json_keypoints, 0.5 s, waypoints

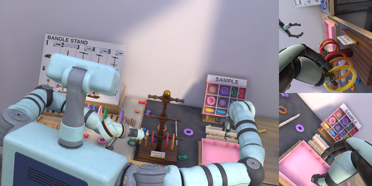R 654 -359 934, 0 0 -100, 96 28 0, 38, tips 12 14 104, 18 65 106, 3 65 105. L 557 -30 847, 78 7 -62, -20 97 -15, 4, tips 12 -31 105, 18 -47 105, 4 -48 105. Base. Camera -542 -430 1801, 79 31 -53, 41 -91 9
{"right": {"points": [653.6, -359.1, 1053.6, 625.7, -367.4, 933.6, 681.6, -351.1, 933.6], "thumb": [12.2, 14.0, 104.4], "index": [18.1, 64.8, 105.7], "middle": [3.3, 64.8, 105.1]}, "left": {"points": [463.1, -37.8, 921.7, 554.2, -18.2, 845.1, 559.0, -41.0, 848.6], "thumb": [12.5, -31.1, 104.8], "index": [17.8, -47.0, 105.4], "middle": [3.6, -47.6, 105.4]}, "base": [0.0, 0.0, 0.000]}

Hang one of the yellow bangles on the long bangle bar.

{"right": {"points": [653.7, -359.2, 1053.5, 625.8, -367.6, 933.5, 681.7, -351.3, 933.5], "thumb": [12.3, 13.7, 104.4], "index": [18.0, 64.9, 105.7], "middle": [3.4, 64.9, 105.1]}, "left": {"points": [459.7, -28.1, 919.0, 552.2, -17.7, 842.7, 554.9, -37.2, 845.8], "thumb": [13.2, -39.3, 102.5], "index": [17.7, -41.5, 103.4], "middle": [3.8, -44.8, 104.0]}, "base": [-0.1, -0.2, 0.000]}
